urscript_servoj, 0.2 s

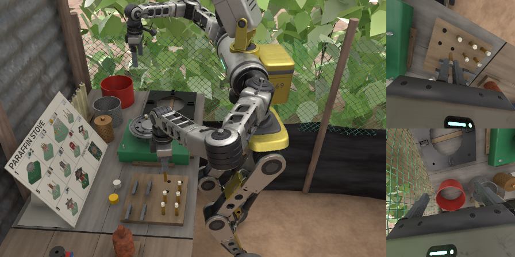R joints 106 70 -97 100 -83 97 -138, 423 -363 236, 0 0 -100, 19 98 0, 110. L joints 98 62 -110 127 -95 78 -116, 344 231 117, 0 0 -100, 0 100 0, 10. Torso joints 396. Base. Camera 363 1114 947, -10 -79 -60, -99 13 0
servoj([1.8574, 1.2132, -1.6945, 1.7535, -1.4434, 1.6932, -2.4083]) # right
rq_move(0) # right
servoj([1.7145, 1.0829, -1.9190, 2.2140, -1.6532, 1.3537, -2.0172]) # left
rq_move(231) # left
set_torso([0.396])
set_base([0.000, 0.000, 0.0000])

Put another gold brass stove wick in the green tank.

servoj([1.8599, 1.2120, -1.6930, 1.7511, -1.4416, 1.6969, -2.4092]) # right
servoj([1.8271, 0.9763, -1.8766, 2.1919, -1.5078, 1.4160, -1.9577]) # left
rq_move(238) # left
set_torso([0.395])
